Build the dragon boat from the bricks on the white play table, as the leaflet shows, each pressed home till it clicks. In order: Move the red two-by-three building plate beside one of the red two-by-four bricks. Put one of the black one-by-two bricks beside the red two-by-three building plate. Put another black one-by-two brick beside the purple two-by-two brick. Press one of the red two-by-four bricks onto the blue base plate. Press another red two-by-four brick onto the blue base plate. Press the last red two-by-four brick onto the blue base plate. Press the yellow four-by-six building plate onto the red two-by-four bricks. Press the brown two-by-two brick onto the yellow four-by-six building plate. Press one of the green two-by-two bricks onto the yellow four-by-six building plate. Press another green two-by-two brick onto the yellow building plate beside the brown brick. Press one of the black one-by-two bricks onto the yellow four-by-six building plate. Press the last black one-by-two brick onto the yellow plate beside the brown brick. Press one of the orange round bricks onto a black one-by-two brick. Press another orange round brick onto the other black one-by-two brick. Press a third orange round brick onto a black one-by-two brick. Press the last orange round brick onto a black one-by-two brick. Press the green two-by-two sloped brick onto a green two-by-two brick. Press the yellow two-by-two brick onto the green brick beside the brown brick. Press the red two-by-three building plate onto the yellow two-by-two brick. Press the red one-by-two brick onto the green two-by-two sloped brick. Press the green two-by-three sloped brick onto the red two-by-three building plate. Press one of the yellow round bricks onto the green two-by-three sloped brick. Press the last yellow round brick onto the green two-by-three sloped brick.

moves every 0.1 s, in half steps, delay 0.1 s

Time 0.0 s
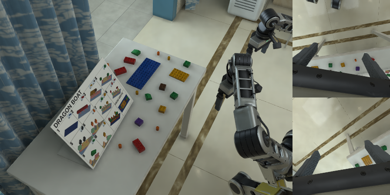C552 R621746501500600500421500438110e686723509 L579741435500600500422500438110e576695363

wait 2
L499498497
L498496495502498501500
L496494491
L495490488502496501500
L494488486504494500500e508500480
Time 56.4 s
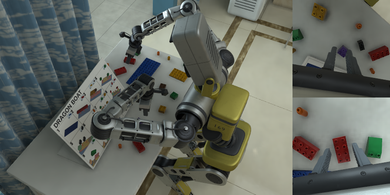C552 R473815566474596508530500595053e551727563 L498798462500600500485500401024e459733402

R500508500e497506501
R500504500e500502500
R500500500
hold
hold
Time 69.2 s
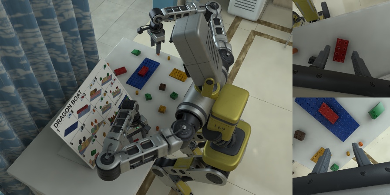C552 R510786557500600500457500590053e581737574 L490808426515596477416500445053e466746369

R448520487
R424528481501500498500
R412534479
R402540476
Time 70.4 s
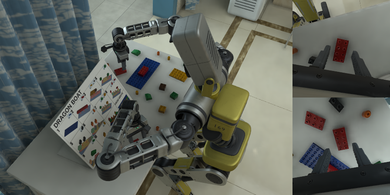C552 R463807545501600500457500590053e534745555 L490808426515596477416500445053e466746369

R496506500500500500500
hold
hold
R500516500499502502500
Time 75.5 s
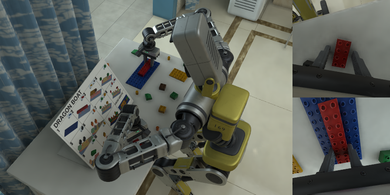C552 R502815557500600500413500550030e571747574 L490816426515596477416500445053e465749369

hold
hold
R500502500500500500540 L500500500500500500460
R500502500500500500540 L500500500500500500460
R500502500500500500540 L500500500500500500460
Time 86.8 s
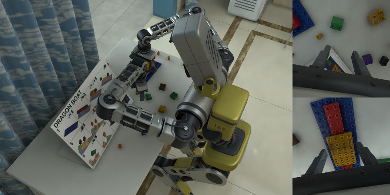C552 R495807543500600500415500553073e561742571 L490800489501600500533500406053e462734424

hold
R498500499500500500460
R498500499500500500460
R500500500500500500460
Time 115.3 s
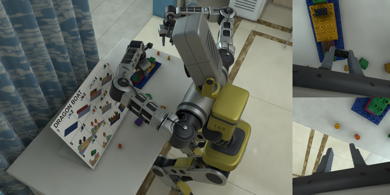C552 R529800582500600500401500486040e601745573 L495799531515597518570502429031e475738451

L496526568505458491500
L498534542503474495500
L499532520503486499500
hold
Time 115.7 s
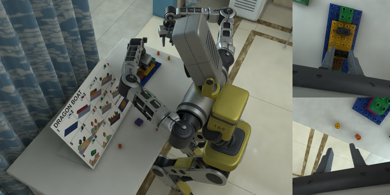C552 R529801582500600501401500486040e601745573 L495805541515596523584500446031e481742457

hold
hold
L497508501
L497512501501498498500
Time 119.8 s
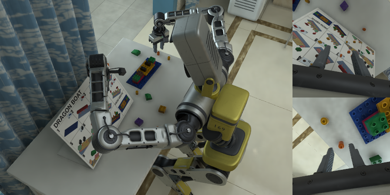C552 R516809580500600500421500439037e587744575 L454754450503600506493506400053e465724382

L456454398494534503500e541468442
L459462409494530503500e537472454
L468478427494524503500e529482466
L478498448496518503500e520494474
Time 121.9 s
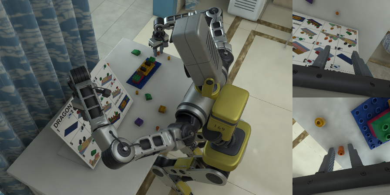C552 R516817580500600500421500439017e586746575 L443746424500600500464500407053e476718366

hold
R500496500
R497474496500498500500
R492448489500496500500
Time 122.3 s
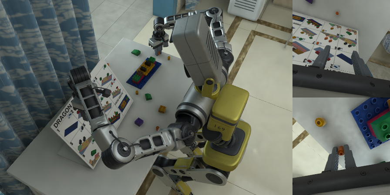C552 R516816580500600500421500439015e586746575 L443746424500600500464500407053e476718366

R479436467500488500500 L500500500
R466440444500478500500
R454450424500472500500e451470495
R448462417500468500500
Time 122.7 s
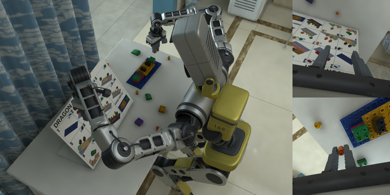C552 R509802569500600500431500428015e580741574 L443745424500600500464500407053e476718366

R451478421500470500500
R457492430500474500500
R469510450500482500500
R482520470499490502500
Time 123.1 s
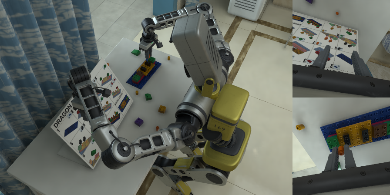C552 R500800555500600501445501416015e571738573 L443746424500600500464500407053e476718366

R493516487497496501500
R497506496
R500500500500500500500
R500500500
hold
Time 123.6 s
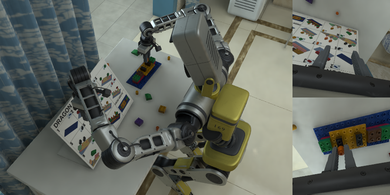C552 R499802552500600500448500415015e568739572 L443746424500600500464500407053e476718366

R499504502
R499510502
hold
R497504501
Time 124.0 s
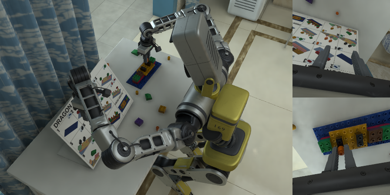C552 R499804553500600500448500415015e567739572 L443746424500600500464500407053e476718366

R500502500
R502502496
R503502499
R501502503
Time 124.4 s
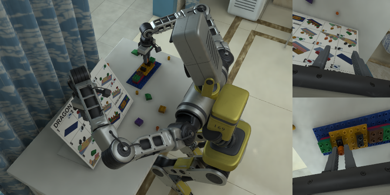C552 R499804552500600500448500415015e568740572 L443746424500600500464500407053e476718366

R501508503
R500514500
R500508500
R500502500
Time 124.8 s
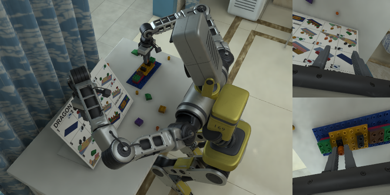C552 R499805553500600500448500415015e567740572 L443746424500600500464500407053e476718366

R500500500
hold
hold
R500500500500502500522
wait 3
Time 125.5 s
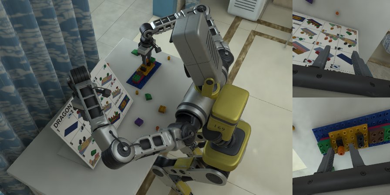C552 R499805553500600500447500415037e567740572 L443746424500600500464500407053e476718366

R500486500500498500500
R500462500
R478452502501498503500e486478493
R441466505503494508500e458480485
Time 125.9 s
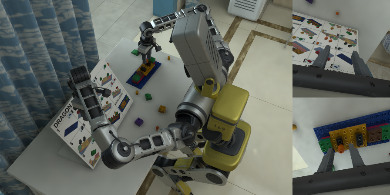C552 R498799553499600500448500415037e567737572 L443745424500600500464500407053e476718366

R409486507505492512500e437490478
R393500507507492513500e424500472
R387510509508490515500e420508467
R385516508508490515500
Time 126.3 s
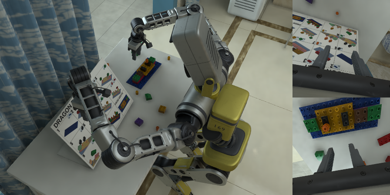C552 R478797554491600503453499412037e551737566 L443745424500600500464500407053e476718366

R387520509508490515500
R390522508508492515500
R401526507509492514500
R416526506507492513500
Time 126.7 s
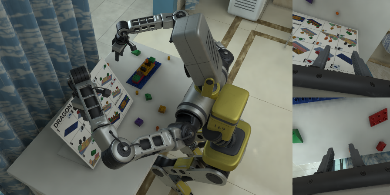C552 R457800556482598507458499409037e539741558 L443746424500600500464500407053e476718366

R436528505506494510500
R460534504505498507500
R478528502
R492514503
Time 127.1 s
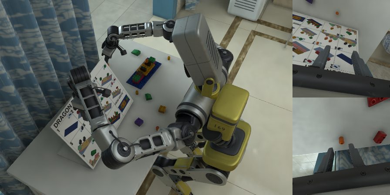C552 R443808557475596511462500407037e528747549 L443746424500600500464500407053e476718366

hold
R500500500
hold
R500510500
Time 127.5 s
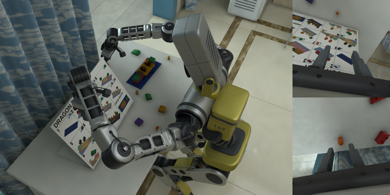C552 R442808557475596511462500407037e528748548 L443746424500600500464500407053e476718366

R500528500499498502500
R500536500
R500532500
R501522498
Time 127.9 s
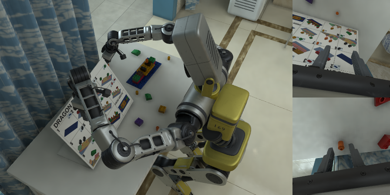C552 R442815557474596510463500407037e528751549 L443746424500600500464500407053e476718366

R500514500
hold
hold
hold
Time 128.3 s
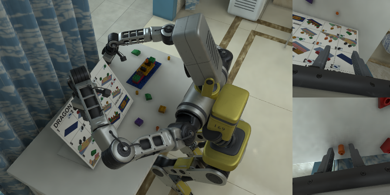C552 R442817557474596510463500407037e527752548 L443746424500600500464500407053e476718366

R500500500500500500463
hold
hold
hold
R505488498
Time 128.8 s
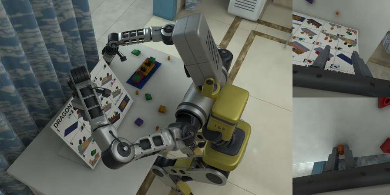C552 R442817557474596510463500407014e527752548 L443746424500600500464500407053e476718366

R516464495500502500500
R540450489500504500500
R571452480500508500500
R595458473498510499500e575450559
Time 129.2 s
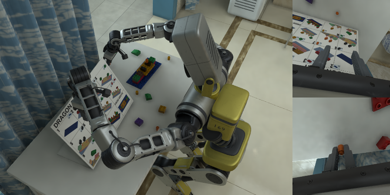C552 R448809555474596511461500408014e536745557 L443746424501600500464500407053e476718366

R608462470498510499500e585450553
R611468468499512497500e581464544
R613474469499512497500e580474537
R606480469499510497500
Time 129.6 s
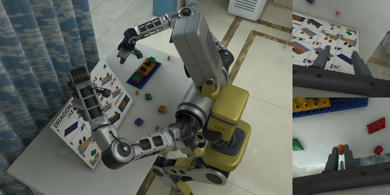C552 R471801548474596513453500412014e554736567 L443745424501600500464500407053e476718366

R595488473499510497500
R574500480499508497500
R548516486
R527520491500502500500
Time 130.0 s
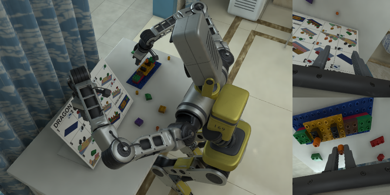C552 R489799543476596515448500415014e565735571 L443746424501600500464500407053e476718366

R511512497500502500500
R503504499
hold
hold
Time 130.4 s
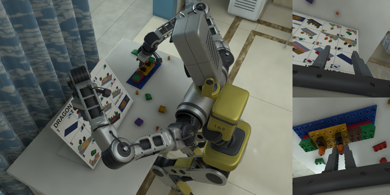C552 R492801543476596515447500415014e566736571 L443746424500600500464500407053e476718366

R500506500
R500510500
R501508503
R501504503
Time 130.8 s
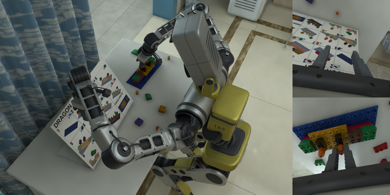C552 R492803543476596515447500415014e566737571 L443746424500600500464500407053e476718366

R500502500
R499502497
hold
R501504498
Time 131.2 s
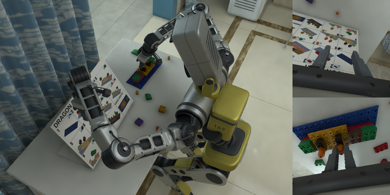C552 R492803543476596515447500415014e566737571 L443746424500600500464500407053e476718366

R500510500500500500500
R499514502
R499508502
R500504500
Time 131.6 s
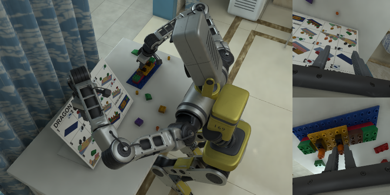C552 R492804543476596515447500415014e565737571 L443746424500600500464500407053e476718366

R500502500
hold
hold
R500502500500500500523
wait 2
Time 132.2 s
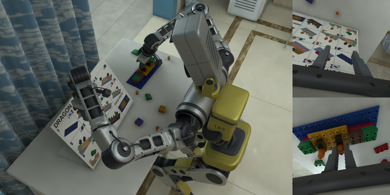C552 R492804543476596515447500415037e565737571 L443746424500600500464500407053e476718366

hold
R498484499
R499458497
R494450472493510501500
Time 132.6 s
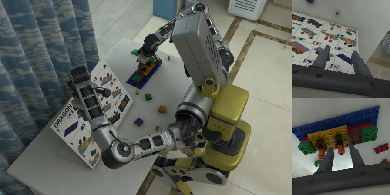C552 R492802543476596515447500415037e566736571 L443746424500600500464500407053e476718366

R485468429483522502500e464478483
R477486396477532501500e440482476
R474496381472536501500e432490471
R473504378469538500500e431500469
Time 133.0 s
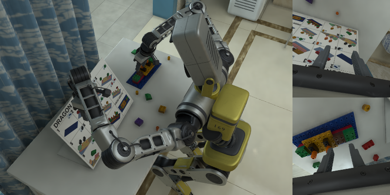C552 R488795526477597507433489427037e555732566 L443745424500600500464500407053e476718366

R473506378469538500500e428502460
R473506378470538498500
R474506376471538496500
R473508378469540495500
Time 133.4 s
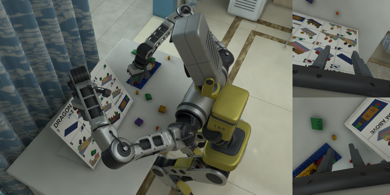C552 R483796502478597493417477449037e543732560 L443746424500600500464500407053e476718366

R473510378470538493500
R475510379471538492500e439514439
R473510378471538492500e445514437
R473510378470536489500
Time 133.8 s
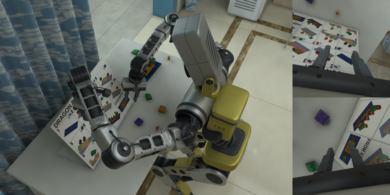C552 R478798475479595478405475481037e528736547 L443746424500600500464500407053e476718366

R472512380471536487500
R474514381471536487500
R473516382472536485500
R475516392473532486500
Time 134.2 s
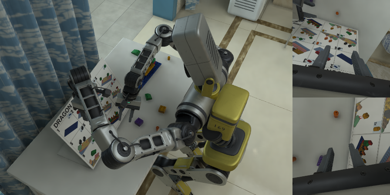C552 R471801445481590462402486516037e515744527 L443746424500600500464500407053e476718366

R477516405477528488500
R483520428482522491500
R488526453488514494500
R492522476493506496500
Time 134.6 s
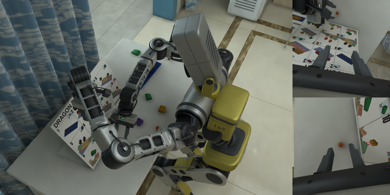C552 R468805426481586452407499535037e512750515 L443746424500600500464500407053e476718366

R496512491498502499500
hold
hold
hold
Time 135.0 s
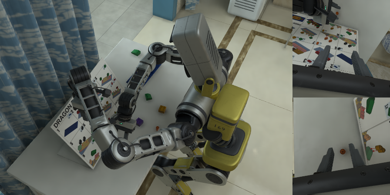C552 R467808424481585451407501537037e511751514 L443746424500600500464500407053e476718366

R499516502
R501530503499500502500
R502532501
R500526500
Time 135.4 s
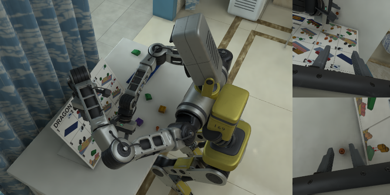C552 R467813425480585451407500537037e512754515 L443746424500600500464500407053e476718366

R500518500
R500510500
hold
hold
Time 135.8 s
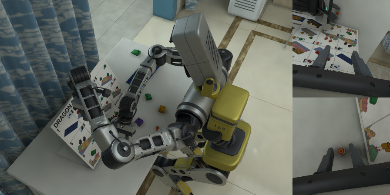C552 R467815425480585451407500537037e512755514 L443746424500600500464500407053e476718366

hold
R500500500500500500462
hold
hold
hold
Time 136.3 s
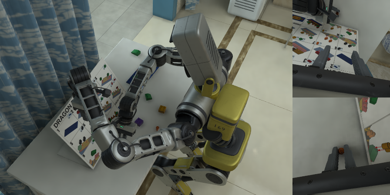C552 R467815425480585451407500537014e512755514 L443746424500600500464500407053e476718366

R501490507501504498500
R505470521502508496500
R511462544505518494500
R519468575507530490500e514448552
